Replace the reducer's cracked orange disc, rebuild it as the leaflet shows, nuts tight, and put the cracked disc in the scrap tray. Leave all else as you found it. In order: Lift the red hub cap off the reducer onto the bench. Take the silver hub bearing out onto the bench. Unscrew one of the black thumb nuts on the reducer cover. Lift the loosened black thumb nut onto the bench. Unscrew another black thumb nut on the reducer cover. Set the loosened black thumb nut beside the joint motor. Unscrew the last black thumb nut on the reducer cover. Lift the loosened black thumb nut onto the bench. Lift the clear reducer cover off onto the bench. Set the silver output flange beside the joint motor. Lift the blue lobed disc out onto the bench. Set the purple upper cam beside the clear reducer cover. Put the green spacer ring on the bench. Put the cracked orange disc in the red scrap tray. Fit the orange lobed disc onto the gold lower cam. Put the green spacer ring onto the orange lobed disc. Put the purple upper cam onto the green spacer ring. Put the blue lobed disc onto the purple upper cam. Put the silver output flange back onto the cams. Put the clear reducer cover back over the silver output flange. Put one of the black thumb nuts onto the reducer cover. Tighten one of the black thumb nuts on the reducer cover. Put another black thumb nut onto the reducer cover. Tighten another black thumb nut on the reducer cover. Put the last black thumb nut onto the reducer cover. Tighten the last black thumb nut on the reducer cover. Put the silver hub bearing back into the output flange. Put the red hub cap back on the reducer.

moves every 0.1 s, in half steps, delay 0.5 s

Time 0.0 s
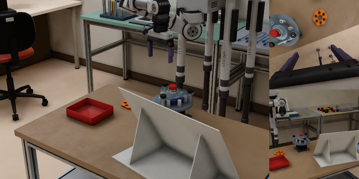C524 R529652679500600499431500572110e496607762

hold
R500494500
R500480500e500482500
R500464500e500464500
R500450500e500452500
R500448500e502452500
R500452500e502454500
R500460500e500458500
R500472500e498464500
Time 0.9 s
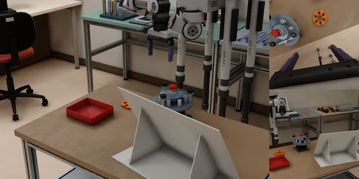C524 R529649679500600499431500572110e496606762

hold
hold
hold
hold
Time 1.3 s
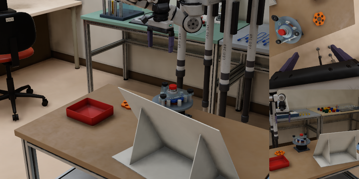C524 R529639679500600499431500572110e496596762

hold
B501501501
B506506506
B513515513
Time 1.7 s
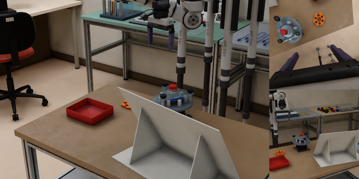C524 R529637679500600499431500572110e496591762

B522525521
B528533527
B533537532
B535540535
B535540535
